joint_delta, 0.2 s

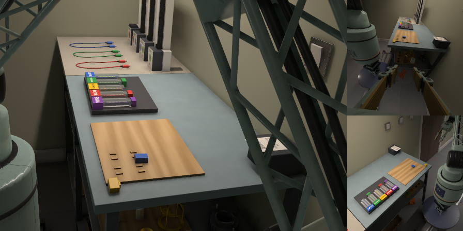R joints 133 48 96 26 85 -161, -277 -539 981, 77 19 -61, 24 -97 0, 56. Torso joints 113. Base. Camera -715 -425 1438, 91 -2 -41, 1 -100 9

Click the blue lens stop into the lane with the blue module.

R500499501500498500500 B556520500
